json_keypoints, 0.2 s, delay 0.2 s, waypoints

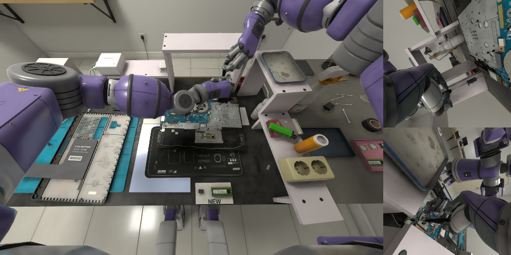R 561 -125 204, 7 56 -82, -99 11 -1, 7, tips 14 36 124, 23 58 125, 6 59 125, -10 43 56. L 565 -125 140, 94 -29 -15, 29 96 -5, 0, tips 17 -36 107, 19 -56 110, 7 -45 63, -10 -43 56. Base. Head 0 63. Camera 164 0 500, 46 0 -89, 0 -100 0
{"right": {"points": [552.1, -192.8, 302.5, 574.2, -126.8, 203.9, 547.4, -123.8, 203.5], "thumb": [14.4, 36.3, 123.6], "index": [23.4, 57.6, 125.1], "middle": [6.2, 59.0, 124.7], "ring": [-9.9, 43.0, 56.0]}, "left": {"points": [452.0, -90.3, 158.0, 568.2, -115.7, 139.5, 562.5, -134.9, 140.5], "thumb": [16.8, -35.6, 106.6], "index": [18.6, -55.7, 109.5], "middle": [6.9, -44.7, 62.9], "ring": [-10.4, -42.8, 56.1]}, "base": [0.0, 0.0, 0.000], "head": [-0.001, 1.099]}

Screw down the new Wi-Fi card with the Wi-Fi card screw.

{"right": {"points": [541.0, -190.8, 299.1, 568.8, -127.7, 200.4, 549.4, -122.8, 200.1], "thumb": [17.4, 56.4, 115.5], "index": [21.4, 47.6, 121.1], "middle": [5.2, 49.0, 119.7], "ring": [-9.9, 42.1, 56.5]}, "left": {"points": [453.2, -90.9, 158.0, 570.3, -114.1, 140.2, 563.2, -137.6, 141.3], "thumb": [16.8, -31.6, 106.6], "index": [17.6, -59.7, 109.5], "middle": [6.9, -44.7, 64.6], "ring": [-10.4, -42.8, 56.9]}, "base": [-0.6, 0.0, 0.000], "head": [-0.002, 1.097]}
